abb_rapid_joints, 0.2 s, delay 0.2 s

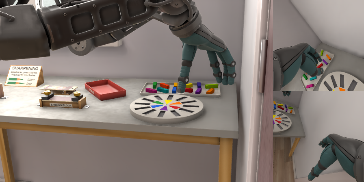R joints -48 31 32 144 49 -65 -9, 300 -354 217, 0 -1 -100, 96 29 0, 96, tips 15 -12 123, 21 106 124, 4 106 125, -13 107 122. L joints 9 -1 -32 112 -31 -103 56, 472 99 203, -1 1 -100, -81 -58 0, 22, tips 15 -29 124, 24 -65 126, 6 -66 125, -10 -40 66. Torso joints 531. Base. Camera -27 -1016 428, 25 92 -30, 96 -27 -4
T_ROB_R: MoveAbsJ [-47.7,30.6,31.6,143.9,49.1,-65.3,-8.8], vmax, fine, tool0;
T_ROB_R: g_MoveTo 96.0;
T_ROB_R: Set_thumb [14.9,-12.0,123.1];
T_ROB_R: Set_index [21.1,105.6,124.2];
T_ROB_R: Set_middle [3.9,106.3,125.3];
T_ROB_R: Set_ring [-12.5,106.7,121.6];
T_ROB_L: MoveAbsJ [8.8,-0.8,-32.3,112.4,-30.9,-103.3,56.1], vmax, fine, tool0;
T_ROB_L: g_MoveTo 21.7;
T_ROB_L: Set_thumb [15.1,-28.7,124.3];
T_ROB_L: Set_index [23.9,-65.3,125.7];
T_ROB_L: Set_middle [6.3,-65.5,125.3];
T_ROB_L: Set_ring [-10.1,-39.9,66.0];
Set_torso [531.3];
Set_base [0.0,0.0,0.0];

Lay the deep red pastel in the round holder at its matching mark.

T_ROB_L: MoveAbsJ [8.0,9.4,-31.1,106.7,-22.3,-95.1,65.0], vmax, fine, tool0;
T_ROB_L: g_MoveTo 21.9;
T_ROB_L: Set_thumb [15.1,-28.4,124.4];
T_ROB_L: Set_index [23.8,-65.3,126.2];
T_ROB_L: Set_middle [6.4,-65.7,125.8];
Set_base [0.0,-0.1,0.0];
